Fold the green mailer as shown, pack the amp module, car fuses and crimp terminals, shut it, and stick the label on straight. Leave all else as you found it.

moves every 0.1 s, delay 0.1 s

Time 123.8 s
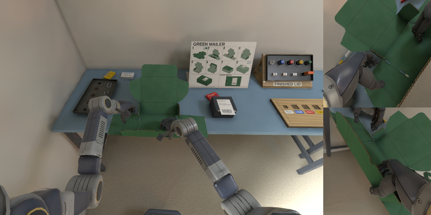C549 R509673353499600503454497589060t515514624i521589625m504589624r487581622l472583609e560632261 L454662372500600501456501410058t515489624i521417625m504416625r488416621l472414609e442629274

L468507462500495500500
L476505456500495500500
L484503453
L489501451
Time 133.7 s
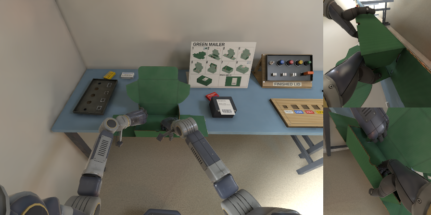C549 R509673353499600503454497589060t515509625i521584626m504585626r487585622l472587609e560632262 L473666377498556583400500498000t514463624i521448625m504449625r488450622l473451610e442634261

L502515498i500505498l500501499
L500516501t503489497i499507497m500504498
L499511503505501500500t503490497i499509497
Ri499499499 L499508505511501500500t502489497i499506498
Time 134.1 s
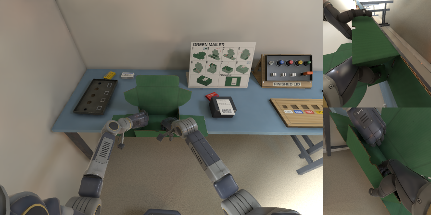C549 R509673353499600503455497589061t515509625i521585626m504586626r487585622l472587609e560632263 L474669377498556583400500498000t514462624i521445625m504450626r488452622l472452609e442634261

L498508504510500500500
Rm499508502
L498511502
Ri501501500m499507502
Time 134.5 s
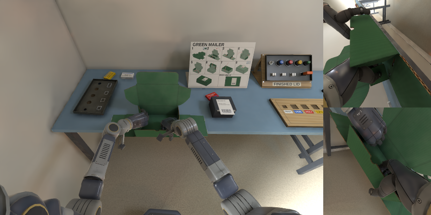C549 R509673353499600503454497589061t515509625i520584625m504587625r487585622l472587609e560632263 L474668378497550586400499497000t515461624i520445626m504449626r488451622l472452609e443634260

R500510499 Lt501487496i500508497r500503499l501500500
R500499498m500506502 Lt503475489i500515494m501508496r500504498
R500484497m500505502 Lt505463479i499522489m501512493r501506497l501501500
R500465501498498498500m500501501 Lt505462478i498523489m501512493r501506497
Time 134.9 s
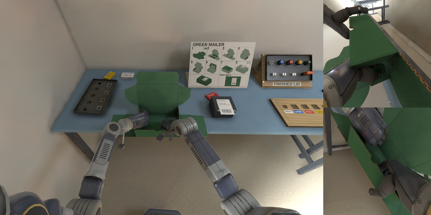C549 R509671352500600501454500589064t515509625i521585625m503592627r487585622l472587609e560632263 L473668378497550587400498498000t516460624i522445626m504450626r487452622l472451609e443634260

R501453504500495496500m500494499 Lt505463478m502512493
R505457504502493494500m500493498
R509466504504492493500m501494498
R519480500506491491500
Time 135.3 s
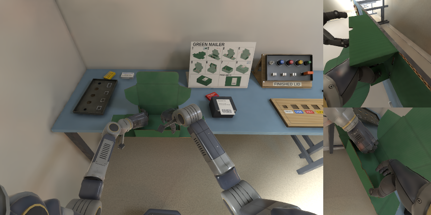C549 R511653352506600503448501585061t515509625i521585625m504586626r487585622l472587609e560630268 L473668378496549587400497498000t516459623i521445625m504450626r487452622l472452609e443634259

R531492495508490489500m500499500
R542498491509489489500
R548499489509490490500
R551500489509490490500
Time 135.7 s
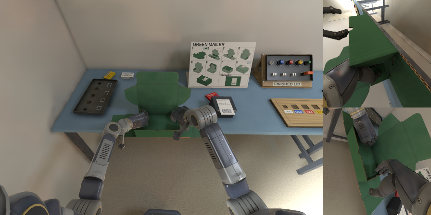C549 R527649350520596518435499576060t515509625i521585625m504585626r487585622l472587609e564632262 L473668378496549587400497497000t516459623i521445625m504450626r487452622l472452609e443634259

R551501489509490489500
R549503489509489489500
R546507489509488490500
R544515490510487492500
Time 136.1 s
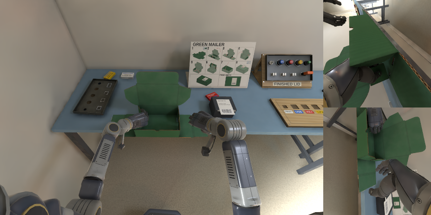C549 R550649345530589536424500565060t515509625i521585625m504585626r487585622l472587609e561635246 L473668378496549587400497497000t516459623i521445625m504450626r487452622l472452609e443634259

R543524490510486493500
R541532490509485493500
R539537492509485492500t500501500i500499501m500499500r500499500l500499500
R536540496510486493500t500504500i500497501
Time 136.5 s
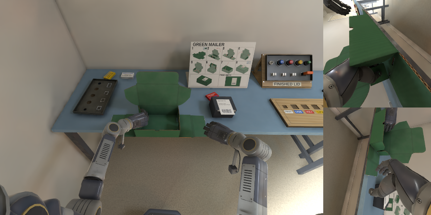C549 R569660340528579555412499547060t515509625i521585625m504585626r487585622l472587609e553636235 L473668378496549587400497497000t516459623i521445625m504450626r487452622l472452609e443634259

R533542500509487495500t500501500i500499500
R525545503508488496500t500504500i500497500m500498500
R514548505506490497500t499499500i500501500m500499500
R498544507503494498500i500501500
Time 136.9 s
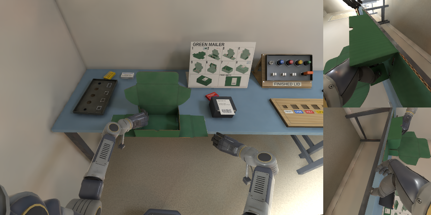C549 R582679340521569569404500530055t516512625i521582626m504583626r487584622l472586609e554636237 L473668378496549587400497497000t516459623i521445625m504450626r487452622l472452609e442634259

R482536509
R467522509500500499500
R460508508
R470496505
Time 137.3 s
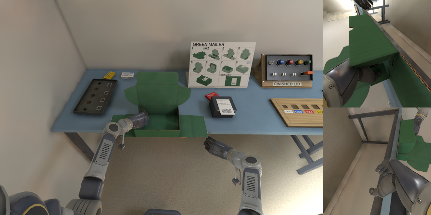C549 R572691344520567571404500527057t515511625i521583626m504583626r487584622l472586609e556636239 L473668378496549587400498497000t516459623i521445625m504450626r487452622l472452609e442634259

R487486503
R497475502
R499467502
R497465502
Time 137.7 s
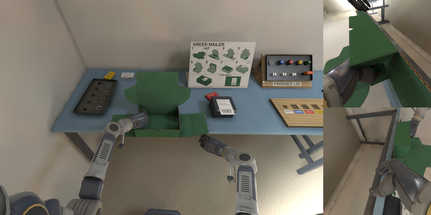C549 R567683344520567571404501527057t515511625i521584626m504583626r487584622l473586609e553636236 L473668378496549587400497497000t516459623i521445625m504450626r487452622l472452609e443634259

R493466502
R488467503l500501500
R484468504500499500500
R481471507502496500500l499501500
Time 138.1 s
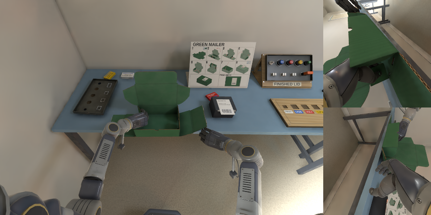C549 R564668345520567572404501526057t515511625i521584626m504583626r487584622l473586609e552636235 L473668378496550587400498497000t516459623i521445625m504450626r487452622l472452609e443634259

R478473510503493499500
R476477514504492499500l499500500
R474482518504492500500
R474488522504491500500
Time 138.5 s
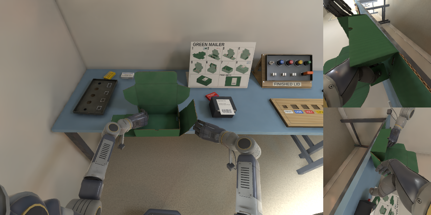C549 R554656349513563577401501516057t515511625i521584626m504583626r488583622l472586609e554636237 L473668378496550587400498497000t516459623i521445625m504450626r487452622l472452609e443634259

R473491525504491500500e520498520
R473491525504493500500
R473490523503495499500m500501500
R471485522
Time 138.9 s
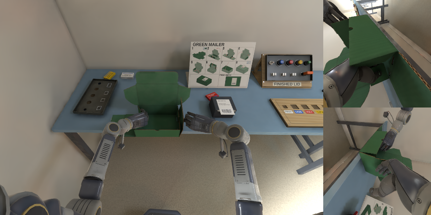C549 R542651359504558581400500504057t515511625i521584626m504583626r487584622l472586609e562635245 L473668378496549587400497497000t516459623i521445625m504450626r487452622l472452609e442634259

R473482522500499500500
R474483520
R474489516
R473504511498500500500
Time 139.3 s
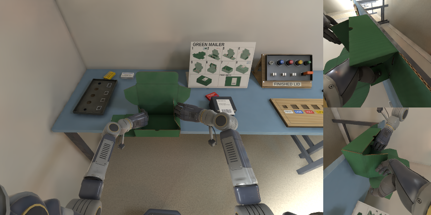C549 R531644368502558582400501503057t515511625i521582626m504583626r487584622l472586609e567633255 L473668378496549587400497497000t516459623i521445625m504450626r487452622l472452609e443634259

R472518506495500500500t500503500i500497500m500497500r500497500l500497500
R478529504490500500500t500504500i500497500m500495500r500495500l500495500
R487533505486500500500t500507500i500495500m500492500r500492500l500492500
R494534505485500499500t500504500i500495500r500495500l500495500
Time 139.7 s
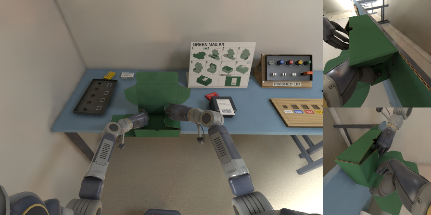C549 R521652370502566575400501503049t515513625i521576625m504580626r487580622l473582609e567631262 L473668378496549587400497497000t516459623i521445625m504450626r487452622l472452609e443634259

R498532505485500499500t500504500m500494500r500495500l500495500
R502530505486500497500t500504500r500496500l500496500
R505527505487500495500t500505500i501500500m500494500r500495500l500495500
R506519503490500496500t500505500m500494500r500495500l500495500
